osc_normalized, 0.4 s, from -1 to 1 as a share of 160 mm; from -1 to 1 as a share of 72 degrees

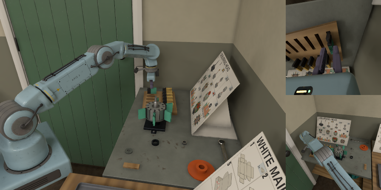R 762 129 70, 3 -2 -100, 65 76 0, 18. Camera 63 -749 606, 52 71 -47, 81 -59 -1

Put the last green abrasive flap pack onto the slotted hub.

[-0.006, -0.012, -0.094, 0.000, 0.000, 0.000, 0.51]
